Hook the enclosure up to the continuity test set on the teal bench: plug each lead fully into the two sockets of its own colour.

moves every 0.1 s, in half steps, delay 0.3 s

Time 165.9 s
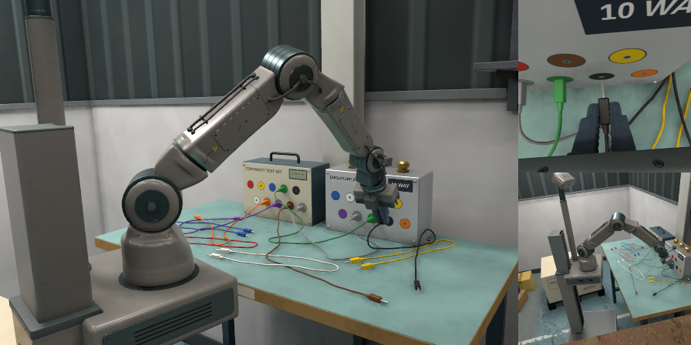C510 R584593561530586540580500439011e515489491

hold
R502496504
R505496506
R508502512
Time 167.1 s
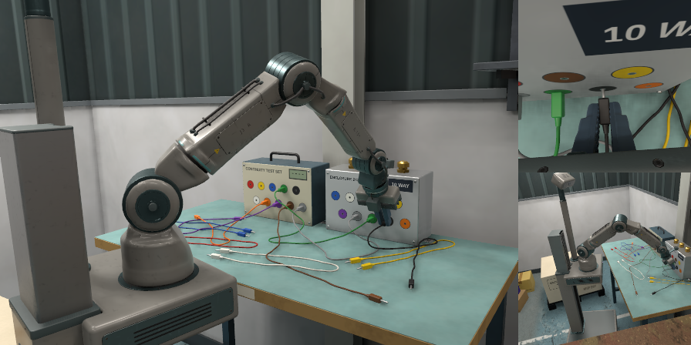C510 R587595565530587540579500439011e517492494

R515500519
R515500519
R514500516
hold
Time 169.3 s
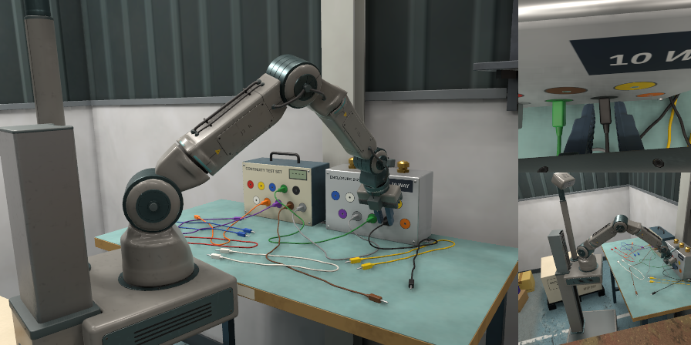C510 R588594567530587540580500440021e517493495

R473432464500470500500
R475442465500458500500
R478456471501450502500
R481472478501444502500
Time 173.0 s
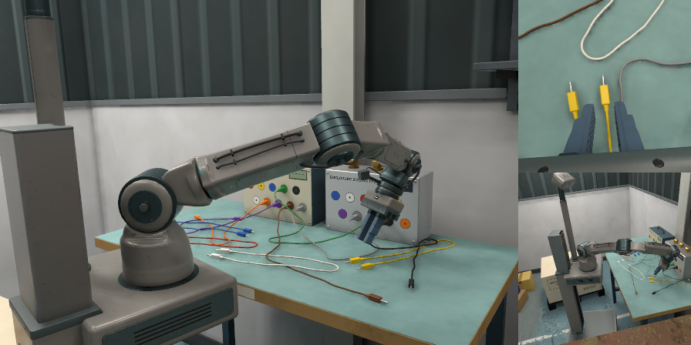C510 R563598531453587483466500594021e535523477

R492520497
hold
R500500500500500500479
hold
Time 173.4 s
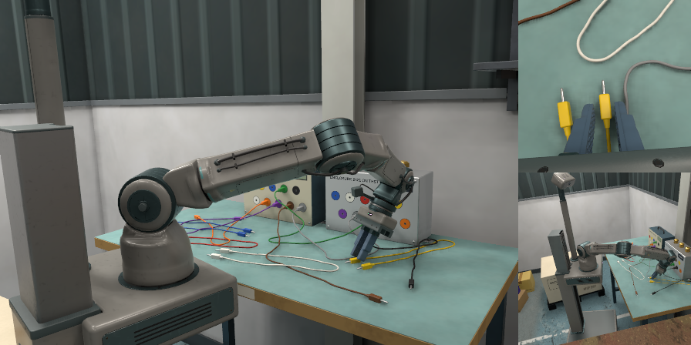C510 R559608530453587482465500594021e536527474

hold
hold
hold
hold
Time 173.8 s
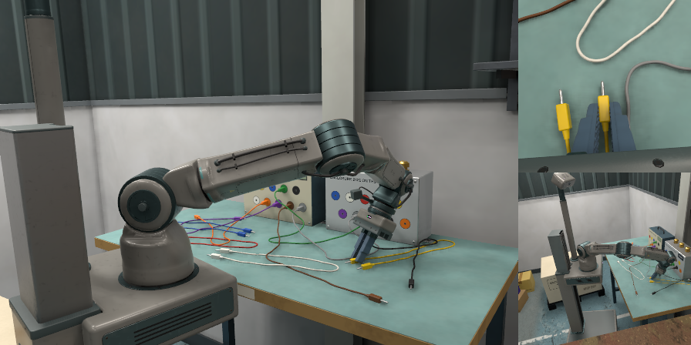C510 R559609530453587482465500594011e536527474

R511476504
R521450508500502500500
R526430514500510500500
R526422519500516500500
R523422521500524500500
R518428520500530500500
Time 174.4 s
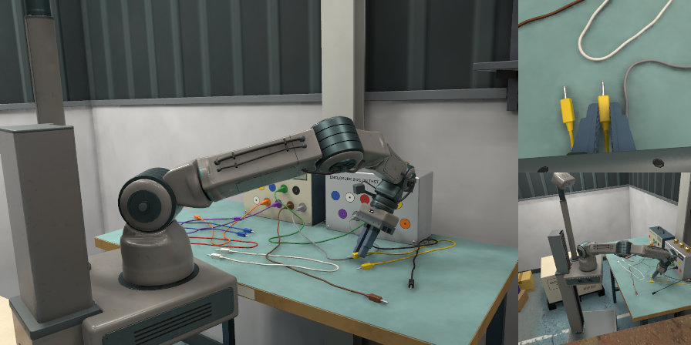C510 R561603530453587482465500594011e536525476

R519430522500542500500
R519432527500554500500
R518442525500558500500
R516456521501558502500e493482475
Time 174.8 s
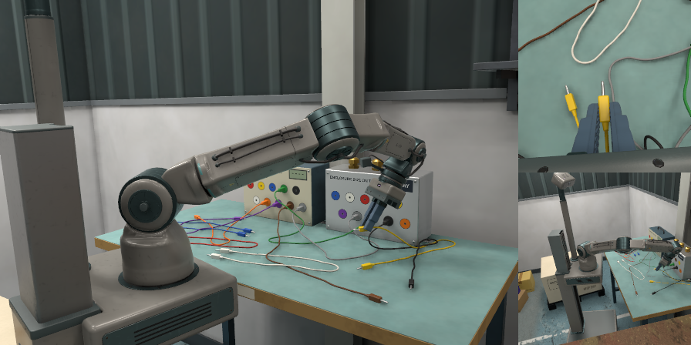C510 R566587535451587491482500598011e534519478

R515470519501560502500
R515478518500560500500
R514484516500558500500
R513490514500558500500
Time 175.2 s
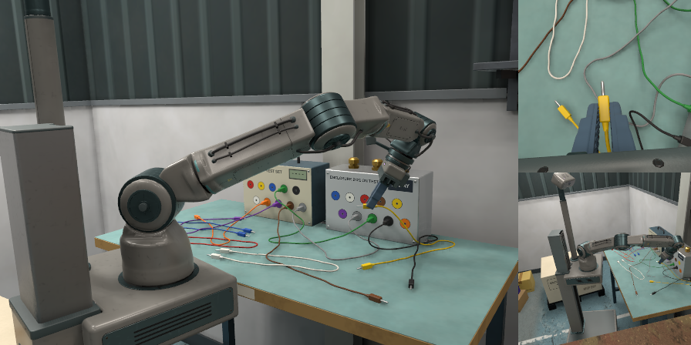C510 R569574540452587512524500597011e532514475

R515496513500558500500
R514496511500558500500
R513498509500560500500
R513500509500560500500
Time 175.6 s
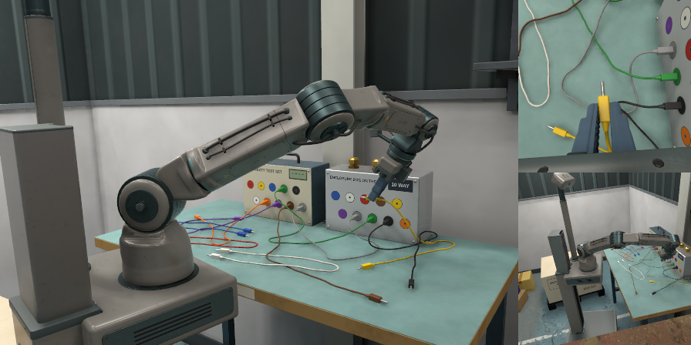C510 R572571544462587532564500577011e529507468

R514500511500558500500
R516498510500558500500
R516498510500558500500
R516500510500558500500
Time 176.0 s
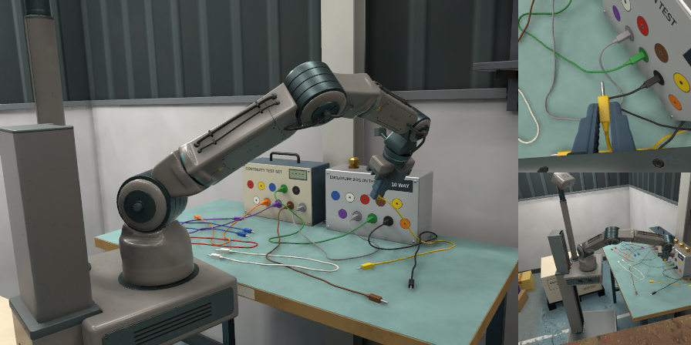C510 R575571547480587545591500541011e524499463

R518500511500558500500
R521500512500558500500
R525500517500558500500
R530504522500556500500
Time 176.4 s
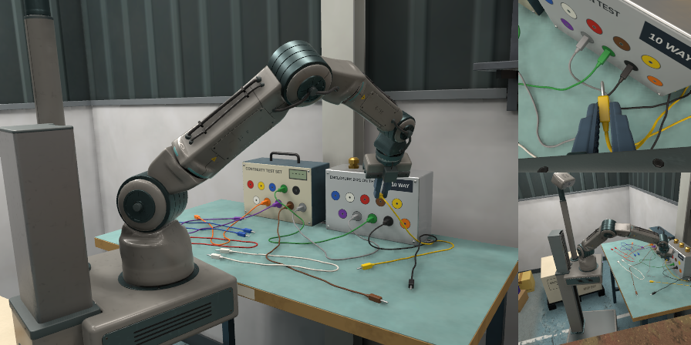C510 R579571549501587550600500498011e517489464

R533520524500550500500
R530538523498540501500
R521546517498522501500
R509542509
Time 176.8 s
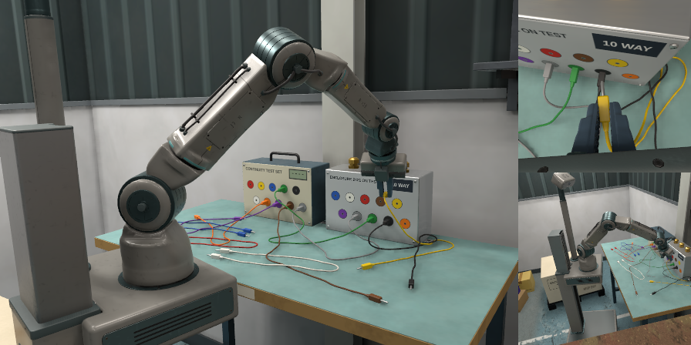C510 R584571553522586545589500455011e511482475

R503524501
R499508498
hold
hold
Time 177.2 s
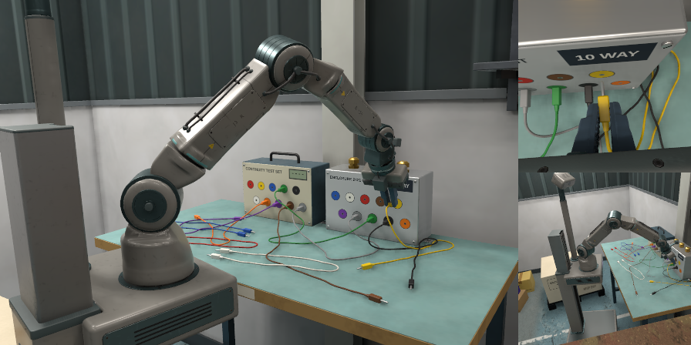C510 R589579557530587540580500439011e513485485

R502498504
R503496507500502500500
R508500512
R511504515
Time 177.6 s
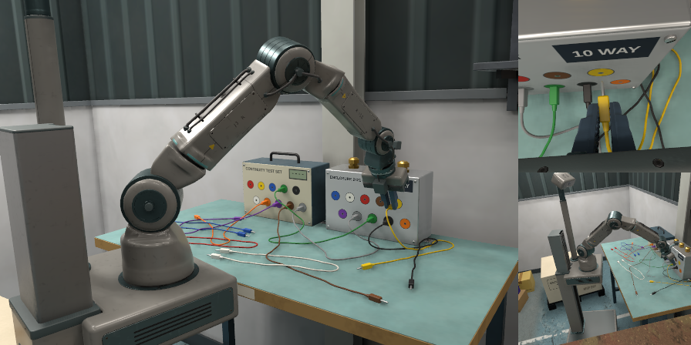C510 R589580557530587540580500440011e513485485

R510504513
R509500511
hold
hold
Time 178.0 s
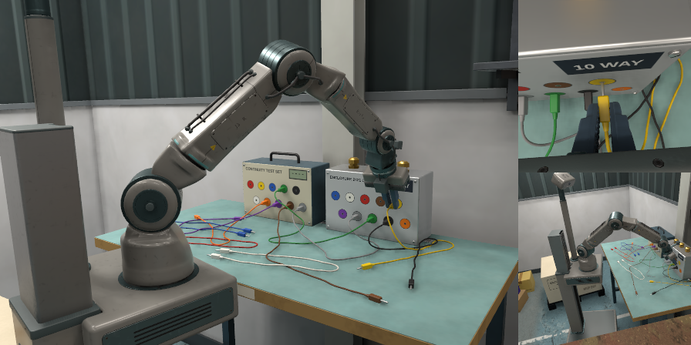C510 R591581559530587539579500439011e514486488

hold
R509500509
R515500518
R516500521
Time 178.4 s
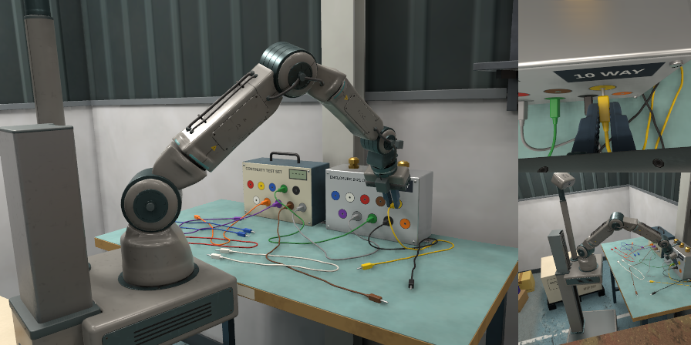C510 R591581560530587539579500439011e514487489

R516500521501500497500e511516506
R515500518e509512500
Re505508502
R515500518
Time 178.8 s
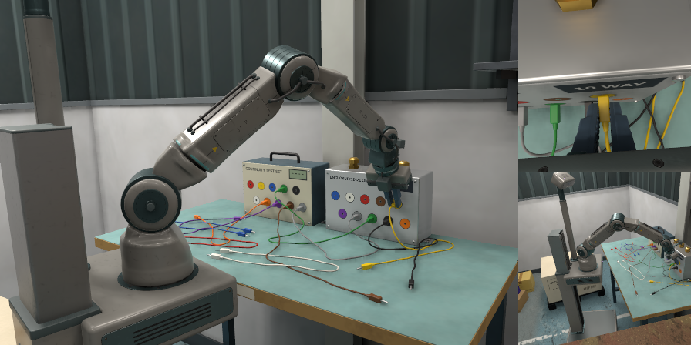C510 R593580562530587539579500439011e516489490

hold
R512500517
R506498508
R499498498
R497498497
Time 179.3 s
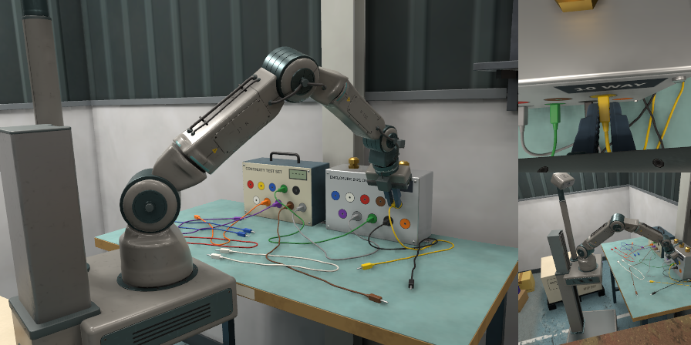C510 R593580562530588538579500439011e516490490

hold
R497498499
hold
R499498498500498500510
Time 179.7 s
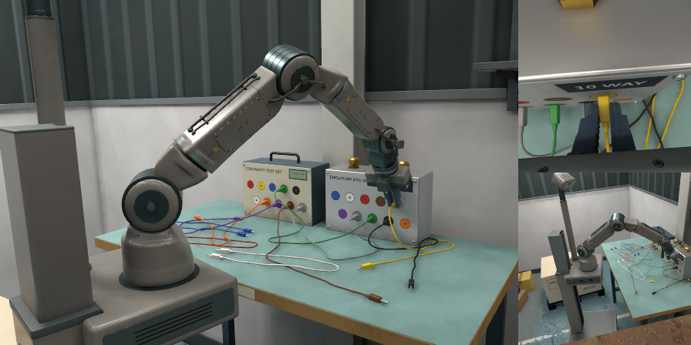C510 R593581562531587539579499439011e515489489

R499498498500498500509
R500498500
hold
hold
R500500500
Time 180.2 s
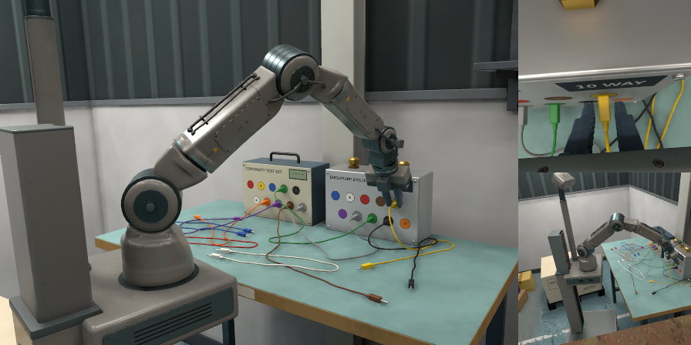C510 R593580562531587539579499439020e515489489

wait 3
R491476489500502500500
R483454477500506500504
R478452462500524500500
R478466453501544502500
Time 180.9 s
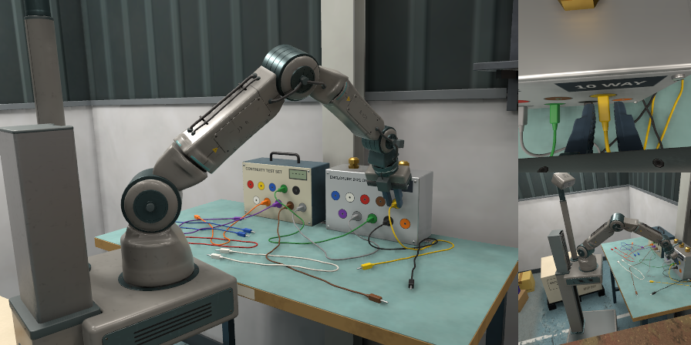C510 R593580562531587539579499439020e516489489

R483482457500554500500
R489494461498556501500
R492500468498558501500
R495500474500560500500
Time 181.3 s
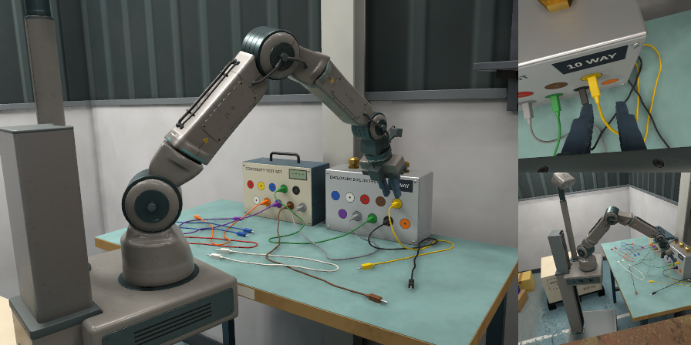C510 R588571553539586532563500422024e506479489

R495498478500560500500
R496500477498560501500
R497502479497560499500
R496500482499560498500
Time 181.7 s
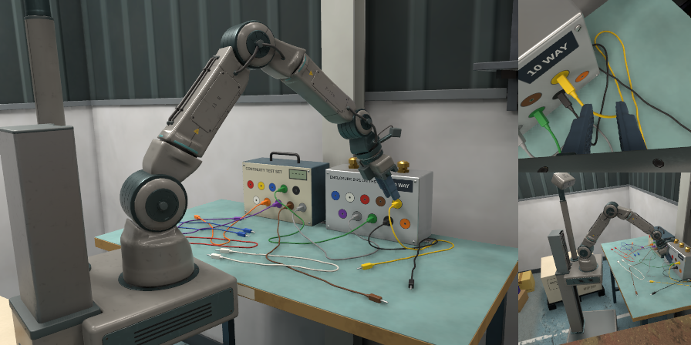C510 R587570546549586513524501403024e494474502

R493500484500560500500
R494500483500560500500
R495502485500560500500
R494502487498560501500
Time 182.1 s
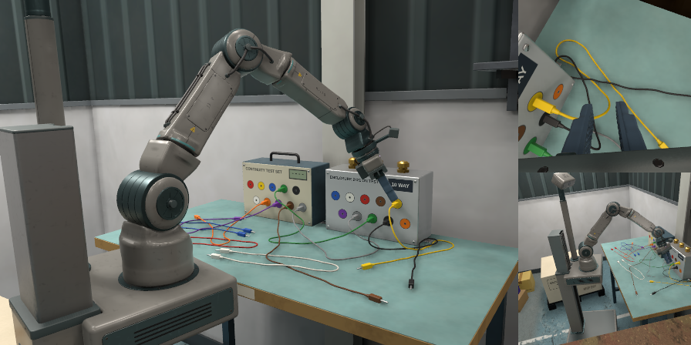C510 R586570542549586490479501402024e487477516

R492500488498560501500
R492502488500560500500
R492502486500560500500
R490500487500558500500
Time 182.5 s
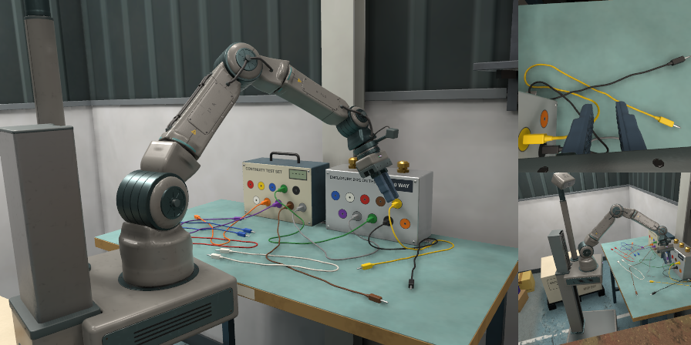C510 R585570539539587469438500422024e487483527

R491500489500558500500
R489502490500560500500
R491502489500560500500
R490502492500558500500
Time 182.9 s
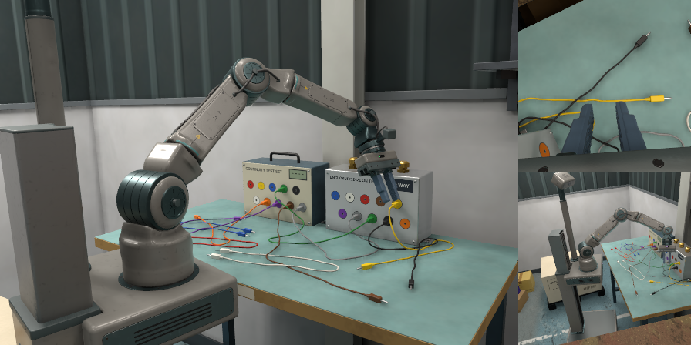C510 R583570536522587455410500457024e491492533

R490502492500558500500
R489504490500560500500
R489508490501560502500
R489512490501560502500
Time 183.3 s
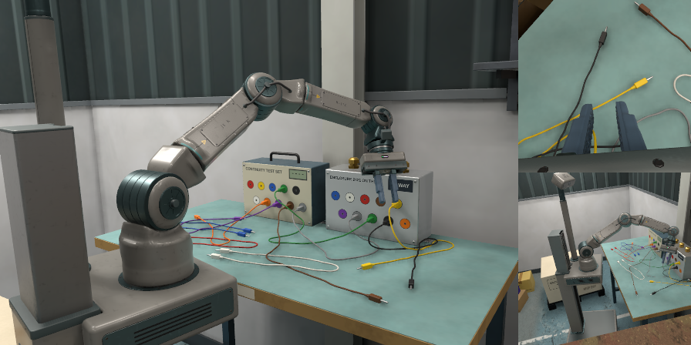C510 R580571534500587450400501501024e499501534

R488516488500560500500
R484520485500558500500
R485528482500558500500
R484538479500558500500
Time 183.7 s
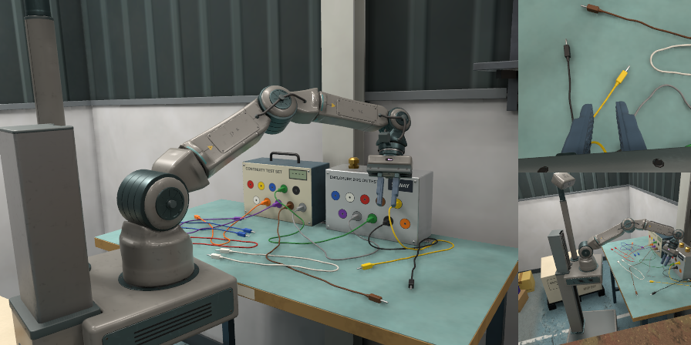C510 R578573532477587456411500546024e508509532

R479554474500556500500
R476564471500552500500
R478560475500536500500
R482550484500520500500
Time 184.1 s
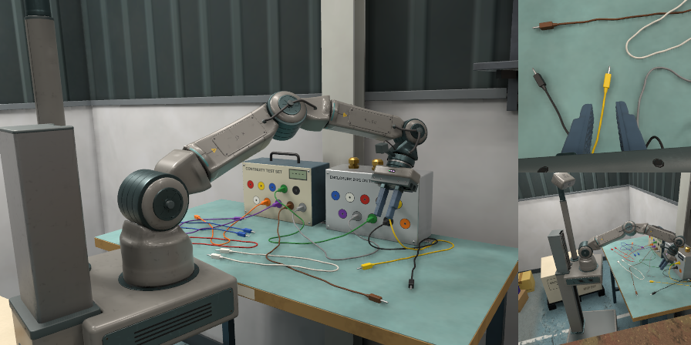C510 R575580528461587469439501579024e513513528

R488528492
hold
R500500500
hold
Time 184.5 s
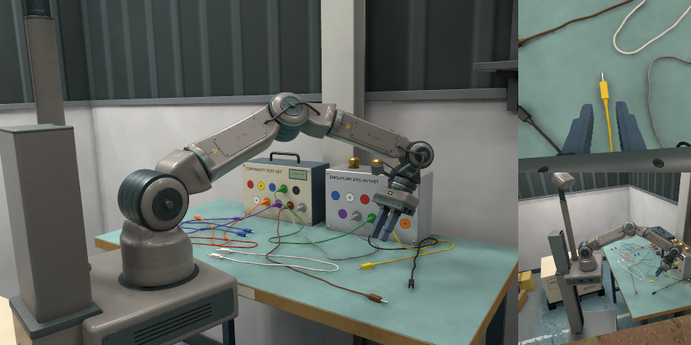C510 R570592523454587480460500592024e514514526

R498504501
R491520495500498500500
R483538492500496500500
R475552489500496500500
R471558489500496500500
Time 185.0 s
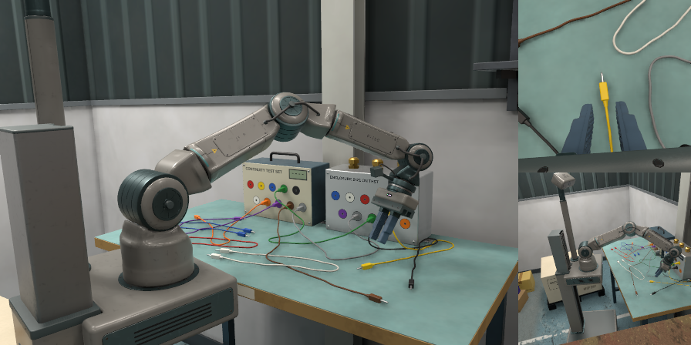C510 R570593523455587479460500591024e514514527

R475552489
R483540492502498499500
R492520497
R497506499
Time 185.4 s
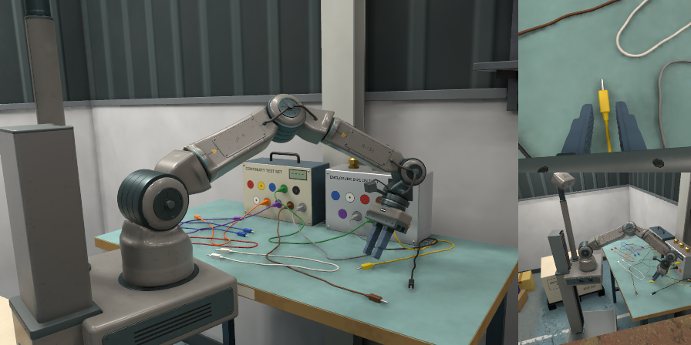C510 R565603521455587478457500590024e513515529

R497504499498500501476
hold
hold
hold
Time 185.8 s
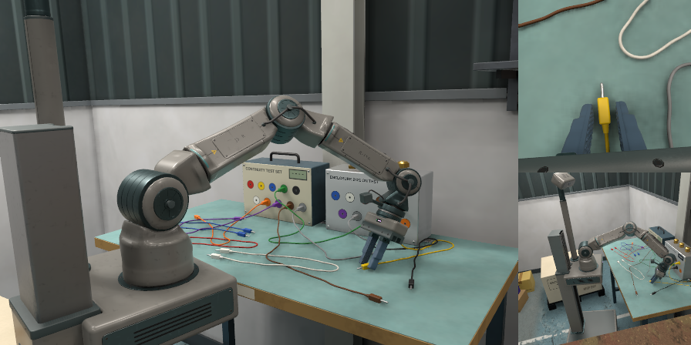C510 R563608520456587479456500590024e512516530

R499506498500500500500
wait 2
R510480502
R518450510500496500500
R515418518500482500500
R503402525500466500500
